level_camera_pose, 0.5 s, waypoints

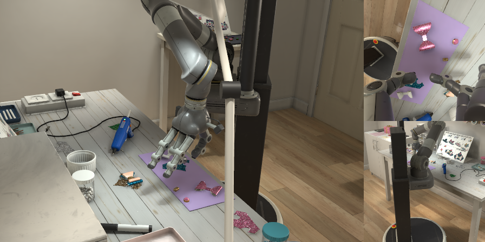R 45 655 1234, -6 100 3, -67 -2 -74, 28, tips 0 -30 157, 30 125 157, 0 22 160, -30 125 157. Base. Camera 1478, 2 39 92, 100 -4 0
R511664559494600503433498426028t500500500i500500500m500500500r500500500 B500500500

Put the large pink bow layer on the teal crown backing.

R523666548497600499451498413019t500506499i500496503m500494497r500496503
